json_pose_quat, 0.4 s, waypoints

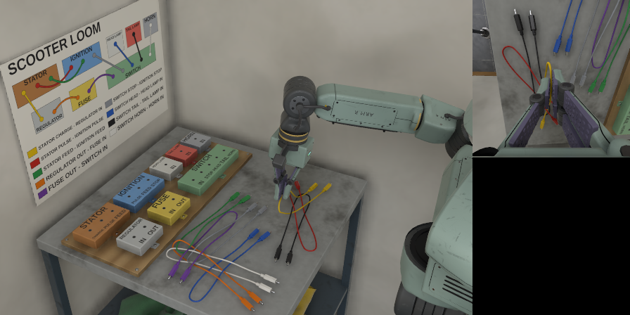R 640 -149 114, 9 4 -100, 97 24 10, 2. Base. Camera 67 708 892, 53 -64 -56, -77 -64 -1
{"arm": {"position": [0.640, -0.149, 0.114], "rotation": [0.023, 0.616, 0.786, 0.044], "gripper": 0.002}, "base": [0.000, 0.000, 0.000]}

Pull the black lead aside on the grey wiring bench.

{"arm": {"position": [0.633, -0.165, 0.261], "rotation": [0.085, 0.606, 0.773, 0.170], "gripper": 0.000}}
